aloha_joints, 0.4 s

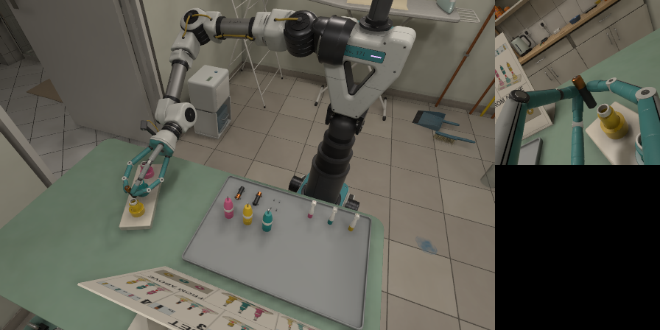R joints 63 86 -88 103 -77 -21 -49, 671 -400 124, 96 19 -19, -7 -49 -87, 7, tips 0 -4 199, 17 11 200, -5 3 199. Torso joints 270. Base. Camera 913 95 704, -60 -35 -72, -51 86 1
[1.091, 1.504, -1.544, 1.796, -1.342, -0.370, -0.854, 0.04, 0.000, -0.004, 0.199, 0.017, 0.011, 0.200, -0.005, 0.003, 0.199, 0.270, 0.000, 0.000, 0.000]

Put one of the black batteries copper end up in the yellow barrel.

[1.065, 1.468, -1.560, 1.764, -1.308, -0.451, -0.917, 0.00, 0.000, 0.005, 0.196, 0.005, 0.003, 0.196, 0.006, -0.003, 0.195, 0.270, 0.000, 0.000, 0.000]
